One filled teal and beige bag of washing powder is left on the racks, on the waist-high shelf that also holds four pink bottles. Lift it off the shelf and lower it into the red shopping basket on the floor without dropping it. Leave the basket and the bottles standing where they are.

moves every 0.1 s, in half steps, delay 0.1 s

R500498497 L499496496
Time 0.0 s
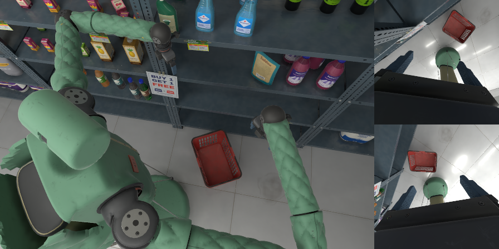C566 R564773347500600500556500417110e579724222 L458760441500600500556500417110e339720479

R506502511503496498500 L495490496
R517508532505490494500 L485478496
R528516557509484488500 L475466496
R535520576512476483500 L468456497
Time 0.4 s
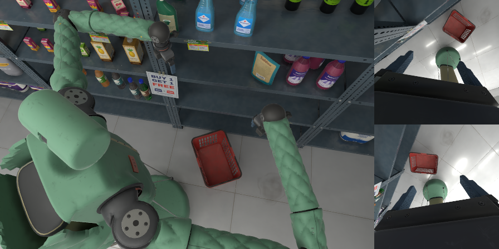C566 R568775354504600503561500421110e579725227 L456756441500600500556500417110e336718478

R538524584517472480500 L462444496
R535522584520470480500e504516552 L455436494
R534522579521472482500e502516546 L450430493
R533518575520472483500e502516539 L447426492
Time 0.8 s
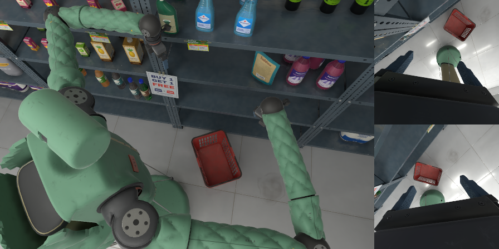C566 R575780372515597517575500434110e580728236 L447745441500600500556500417110e328710476

R529518573521472484500 L444420492
R529518573524470485500 L442418493
R528518574524470485500 L439416496
R526516575525472486500 L439416496
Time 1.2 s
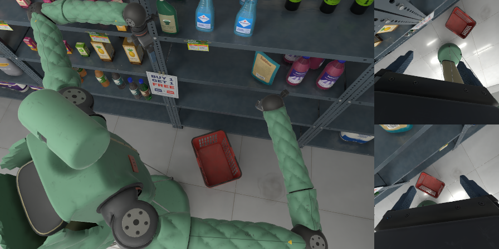C566 R581784387519592535587500451110e580732242 L435729440500600500556500417110e316700471

R526516575524472489500 L438414494
R525518574524472489500e495524534 L438414494
R523516578526470491500 L440416493
R522514576527472492500 L444422495
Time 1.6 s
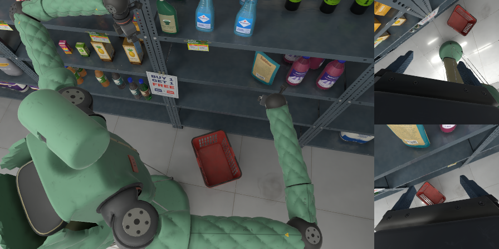C566 R586788403517583553595500470110e579737247 L423712439500600500556500417110e304692463

R520516580528472494500 L446426495
R519516583528472494500 L451430494
R517514582525474496500 L455438494
R513516580522476496500 L459442496e494502495
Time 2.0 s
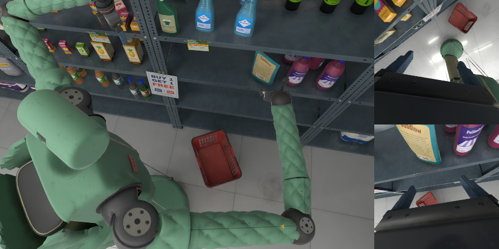C566 R591792423506571570600500491110e577744256 L411696439500600500556500417110e297689457

R509510568519480498500 L466452495
R505508554516484498500 L474462495
R502502533 L481474494
R498498514504496499500 L491486494
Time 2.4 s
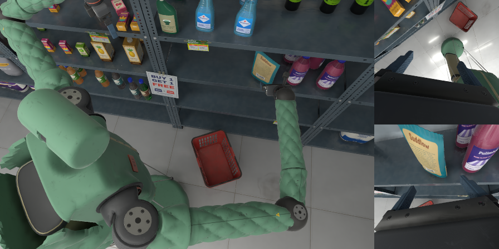C566 R592795433500565576600500501110e575748265 L407690439500600500556500417110e294689455

hold
hold
hold
hold
L499496496
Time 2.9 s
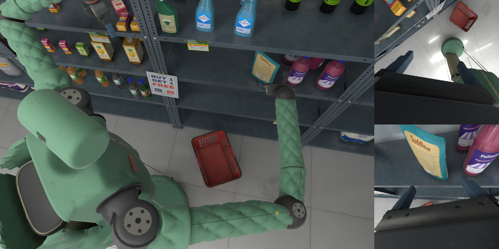C566 R592794433499564577600500501110e574748265 L407690438500600500556500417110e294689455

R498496494 L498494494
R498494494
L500496493
hold
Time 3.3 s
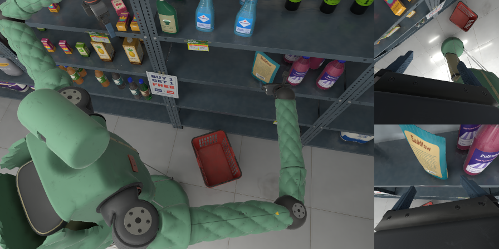C566 R592794433499564577600500501110e574748265 L407689438500600500556500417110e294689455

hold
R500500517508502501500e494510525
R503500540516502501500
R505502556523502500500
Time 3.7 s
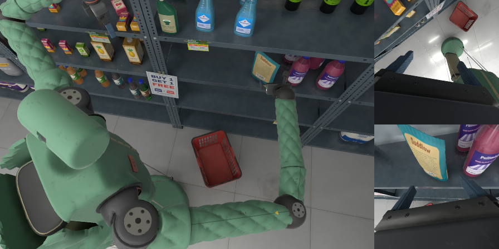C566 R592794437500560580600500500110e574750268 L407689438500600500556500417110e295689456

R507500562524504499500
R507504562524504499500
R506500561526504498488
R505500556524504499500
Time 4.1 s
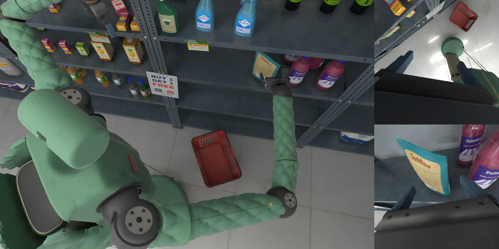C566 R594795450501546589600500498110e569757277 L407690438500600500556500417110e295689456

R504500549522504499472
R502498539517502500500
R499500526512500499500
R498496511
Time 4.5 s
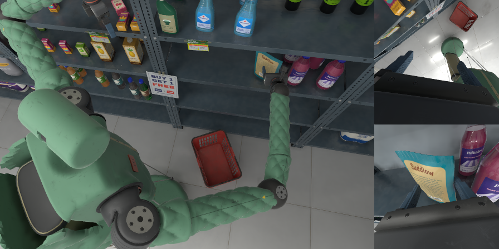C566 R595796459503535594600500497082e564763284 L407689438500600500556500417110e295689456

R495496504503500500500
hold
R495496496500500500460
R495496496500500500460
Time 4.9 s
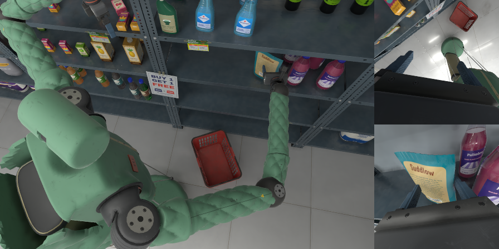C566 R595796460504534594600500496082e564764285 L407689438500600500556500417110e295689456

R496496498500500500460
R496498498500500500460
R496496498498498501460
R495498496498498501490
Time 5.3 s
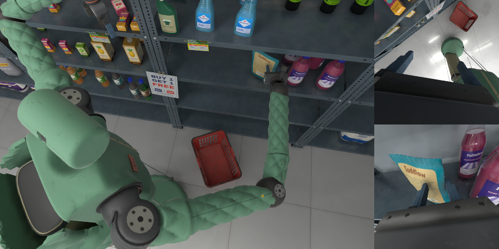C566 R595796460504534594600500496023e563764285 L407689438500600500556500417110e295689456

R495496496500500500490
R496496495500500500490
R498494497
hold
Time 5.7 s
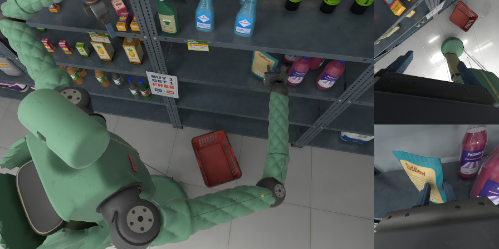C566 R595796460503534594600500497014e564764285 L407689438500600500556500417110e295689456

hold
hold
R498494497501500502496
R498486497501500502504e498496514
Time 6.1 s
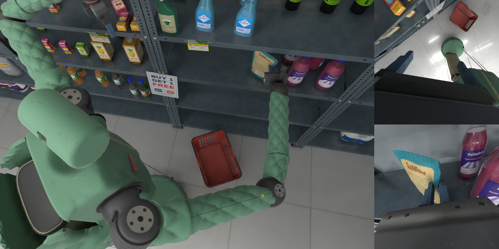C566 R595796460503534594600500497012e563764285 L407689438500600500556500417110e295689456

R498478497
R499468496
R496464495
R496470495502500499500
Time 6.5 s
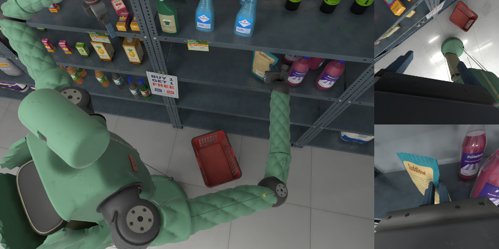C566 R595792460503535594600500497011e565760284 L407690438500600500556500417110e295689456

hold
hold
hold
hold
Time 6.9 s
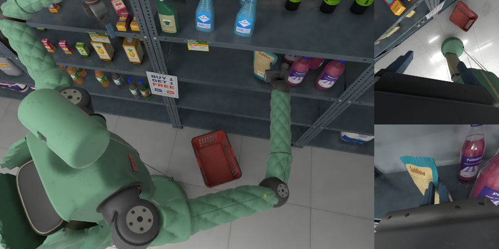C566 R595791460503535594600500497011e566760284 L407689438500600500556500417110e295689456

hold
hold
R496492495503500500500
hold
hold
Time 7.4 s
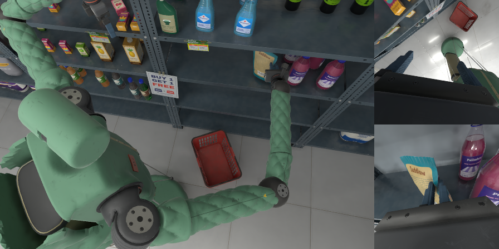C566 R595791460503534594600500497011e566760284 L407689438500600500556500417110e295689456

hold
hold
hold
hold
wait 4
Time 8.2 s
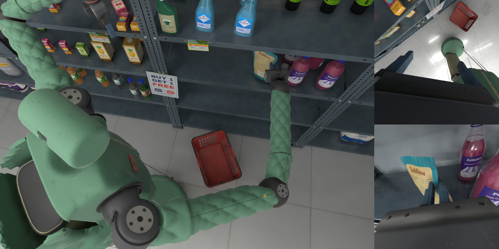C566 R595791460503534594600500497011e566760284 L407689438500600500556500417110e295689456

R492490473
R486490448
R478492417
R465498399500500500500
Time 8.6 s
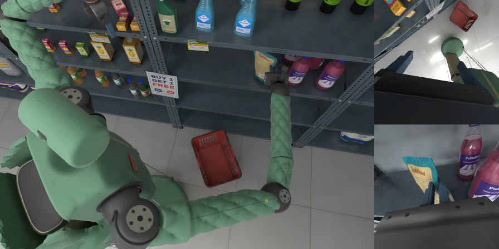C566 R593790451503534594600500496011e567761274 L407690438500600500556500417110e295689456

R455508394
R442520399498498501500
R434534412
R427544422498500501500e474546435
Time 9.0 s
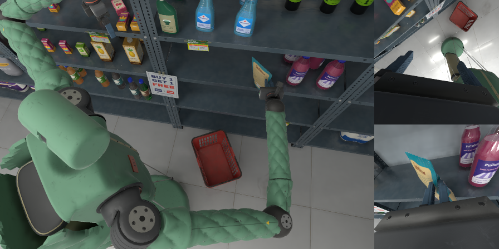C566 R582795431504535593600500496011e565769254 L407689438500600500556500417110e294689455

R425556433498500501500e466552445
R424566445e460556457
R424576452496498501500e455562466
R425580456496500501500e450564473
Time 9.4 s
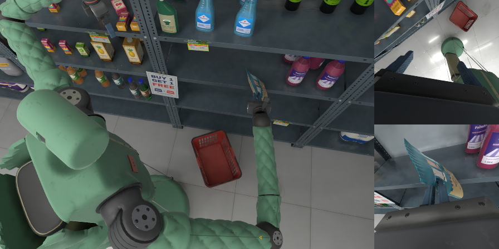C566 R567808419504537593600500496010e556782242 L407689438500600500556500417110e295689456

R428580464e450560480
R430584470497500500500e446558485
R431586474496500501500e446558491
R435588476e445554494
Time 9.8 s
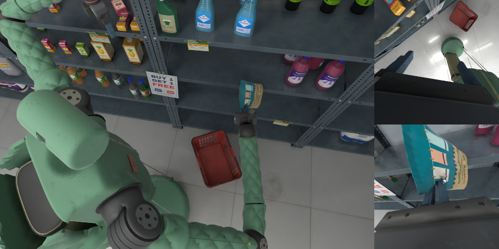C566 R553825413504539592600499496010e544795236 L407689438500600500556500417110e295689456

R434590479497500502508e446552495
R436592481e444550499
R438592481497500500500e446546501
R444594482494500499500e444544502
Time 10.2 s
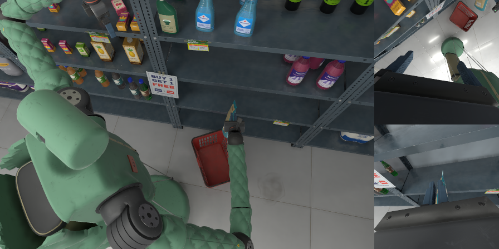C566 R540845409504541591600500496008e532806234 L407689438500600500556500417110e295689456

R455576486e455534506
R477538492
R496506498
hold
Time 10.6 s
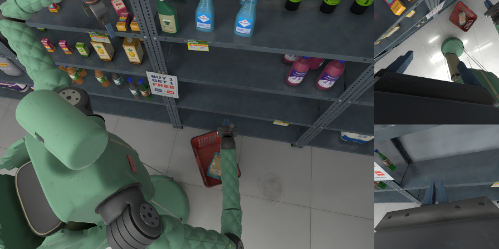C566 R534855408504542591600500496008e526811233 L407689438500600500556500417110e295689456

hold
hold
hold
hold
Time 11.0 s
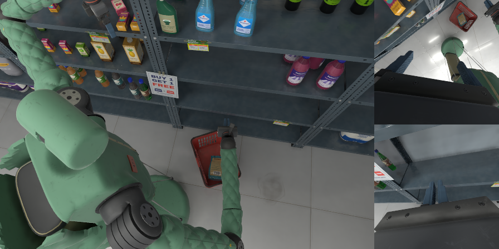C566 R534855408504542590600500496008e526811234 L407689438500600500556500417110e295689456

hold
hold
hold
Re516490508
Re526482511
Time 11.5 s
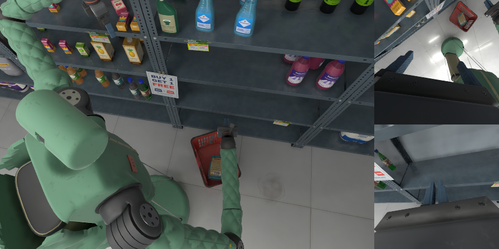C566 R534855408504543590600500496008e527810234 L407689438500600500556500417110e295689456

R500498497500500500540e526482511
R500504493497506500540e491508504
R502508489496516501540e450536500
R500516483493526500540
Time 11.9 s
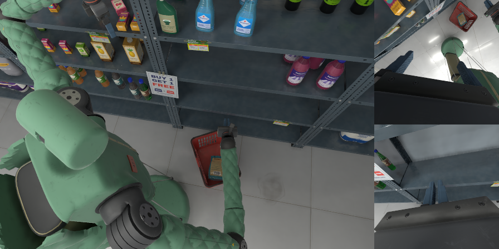C566 R535856407507544590600500493020e524812233 L407690438500600500556500417110e295689456

R502518479491534502540
R502522476488538501540
R505522476488538504540
R508522477488538504500
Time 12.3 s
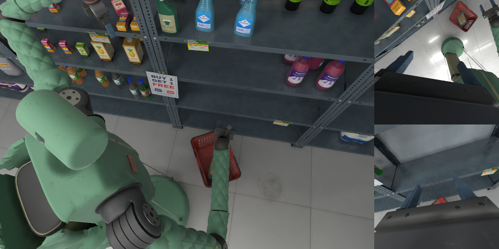C566 R535860404525550583596500471099e500825234 L406689438500600500556500417110e295689456

R506522475488540504500
R504520475489540506500
R502518476489538506500
R503516478490538507500
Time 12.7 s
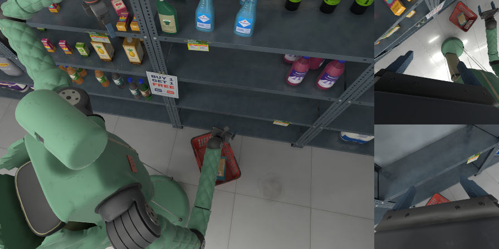C566 R536865399544558569584500446110e476833240 L407690438500600500556500417110e296689457

R503516478490540507500
R502518476490540507500e412514556
R500518477490538507500
R500516477493538508500
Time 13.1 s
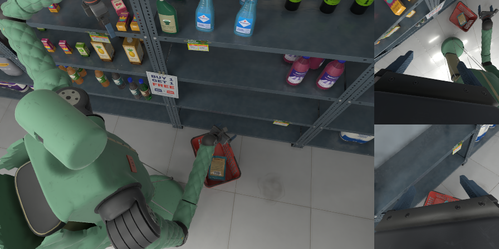C566 R537869395557564551567500426110e459836250 L406689438500600500556500417110e296689457

R498516477494538509500
R498516477493538510500
R499514478493538510500
R496516478496538511500
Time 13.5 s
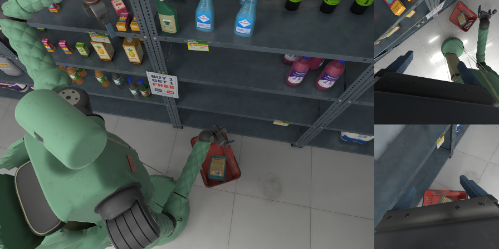C566 R537873391563571532546500411110e445836261 L407689438500600500556500417110e296689457

R496516478496538511500e462492559
R496514478497538512500e488494547
R497514480497538512500e510496537
R499516478498538511500e522498529
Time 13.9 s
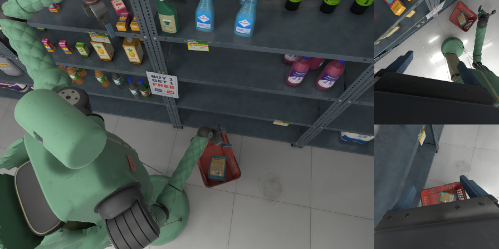C566 R536877386563577513520500402110e441835269 L406690438500600500556500417110e297689457

R496516478498536511500e526498525
R494516479500536513500e528498524
R494512479500538513500e531496524
R494514479501538512500e530496523
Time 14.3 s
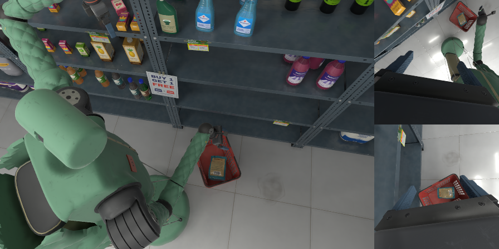C566 R536880382558582496493500400110e446835273 L407690438500600500556500417110e297690457

R494516479502536513500e530496520
R494516479504536512500e529496518
R493516480504536512500e528496517
R493516480504538512500e526496518
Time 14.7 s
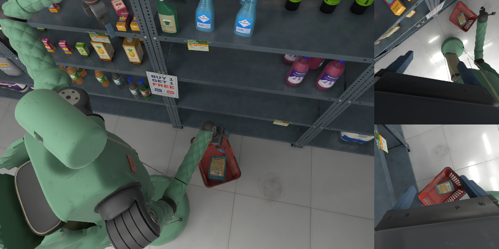C566 R534884378548586484467500405110e451834275 L407689438500600500556500417110e297689457

R494516482506538511500e512496523
R491516482506536511500e507496520
R491516482507536510500e512496513
R493518480507538510500e519498508
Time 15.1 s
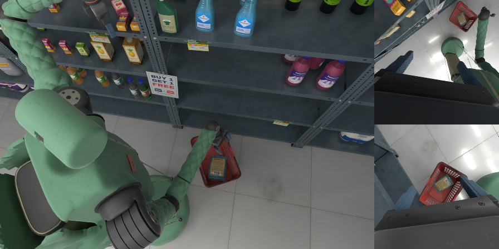C566 R533888375536590476444500417110e453834277 L407690438500600500556500417110e296689457

R493518480508538511500e508498511
R493518480510536510500e506498511
R491518482509536508500e508498504
R494518482509534506500e505498504
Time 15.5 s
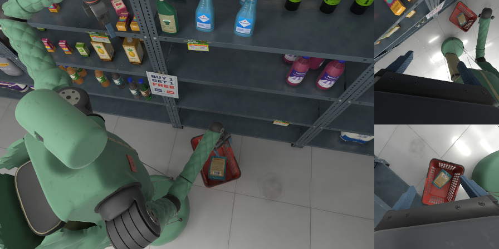C566 R531892371523594474424500435110e454834277 L407689438500600500556500417110e297689457

R495516484509532506500e504500502
R495514486508524504500e500500503
R496510488505518504500e498500507
hold
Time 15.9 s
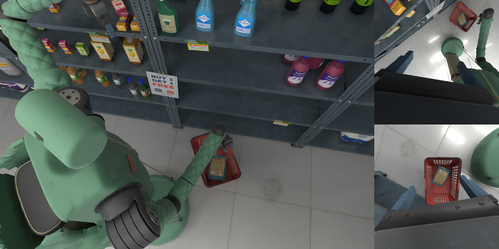C566 R530896369514596475413500452110e454834277 L407690438500600500556500417110e296689457

R498500497
R500498497500500500500
R500498497
hold
